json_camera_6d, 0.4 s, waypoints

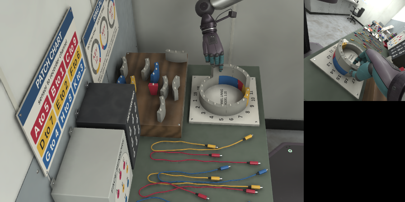R 269 -140 1560, 19 76 63, 8 62 -78, 9, tips 16 31 124, 16 66 126, 7 45 63, -10 43 56, -22 42 51. Base. Camera 1064, -7 -70 -71
{"arm": {"position": [0.269, -0.140, 1.560], "rotation": [0.979, -0.196, -0.063, 0.075, 0.624, -0.778], "gripper": 0.009, "thumb": [0.016, 0.031, 0.124], "index": [0.016, 0.066, 0.126], "middle": [0.007, 0.045, 0.063], "ring": [-0.010, 0.043, 0.056], "little": [-0.022, 0.042, 0.051]}, "base": [0.000, 0.000, 0.000]}

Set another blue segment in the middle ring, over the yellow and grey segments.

{"arm": {"position": [0.245, -0.159, 1.539], "rotation": [0.985, -0.050, -0.165, -0.096, 0.636, -0.766], "gripper": 0.013, "thumb": [0.016, 0.027, 0.124], "index": [0.016, 0.067, 0.126], "middle": [0.007, 0.043, 0.071], "ring": [-0.010, 0.040, 0.063], "little": [-0.021, 0.040, 0.055]}, "base": [0.000, 0.000, 0.000]}
